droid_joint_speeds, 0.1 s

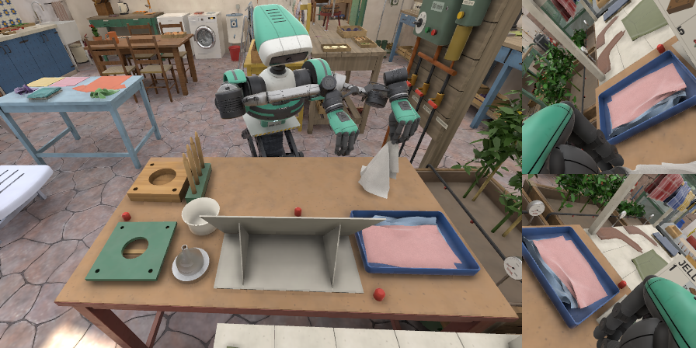R joints 117 18 -86 91 -118 82 -110, 597 45 217, 13 0 -99, 99 7 13, 0, tips 13 40 124, 22 50 126, 4 52 126, -13 50 122, -28 53 110. L joints 79 54 -38 105 62 -84 25, 603 244 216, 13 -2 -99, -97 21 -13, 0, tips 17 -34 124, 21 -48 125, 5 -47 126, -12 -47 122, -28 -49 110. Torso joints 164. Base. Camera 1170 -431 696, -74 22 -63, 32 95 -3

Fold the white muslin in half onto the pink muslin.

[-0.01, 0.03, -0.01, 0.04, -0.01, -0.01, 0.01, 1.00, 0.001, 0.079, -0.019, -0.001, -0.031, -0.011, 0.000, -0.030, -0.010, 0.000, 0.000, 0.000, 0.000, 0.000, 0.000, 0.00, -0.01, 0.00, 0.02, -0.01, -0.02, 0.03, 1.00, 0.000, 0.000, 0.000, 0.000, 0.000, 0.000, 0.000, 0.000, 0.000, 0.000, 0.000, 0.000, 0.000, 0.000, 0.000, 0.000, 0.000, 0.000, 0.00]
